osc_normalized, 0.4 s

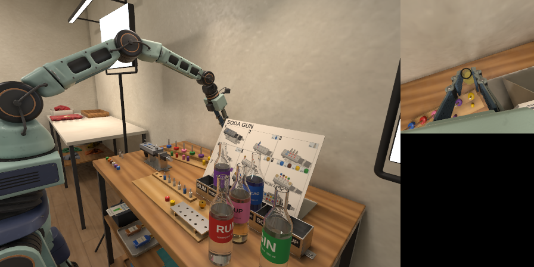R 830 -34 211, 52 -2 -85, -4 -100 -1, 26. Base. Camera 64 -734 422, 63 74 -24, 77 -64 1

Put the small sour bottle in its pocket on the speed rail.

[-0.084, 0.003, 0.412, 0.000, 0.000, 0.000, 0.99, 0.000, 0.000, 0.000]
